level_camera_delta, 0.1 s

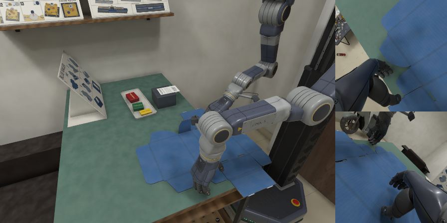R 206 553 670, -20 97 -13, -78 -24 -58, 60, tips 15 9 124, 21 84 125, 4 85 125, -12 85 122, -28 87 109. L 137 542 393, 56 80 22, 75 -60 29, 60, tips 15 -9 124, 21 -84 126, 4 -85 126, -12 -85 122, -27 -87 109. Base. Camera 1387, -1 57 82, 100 2 0

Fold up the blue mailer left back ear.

R500517500500500500501t500500500i500501500m500500500r500500500l500500500 L501501500500500501500t500500500i500500500m500500500r500500500l500500500 B500500500
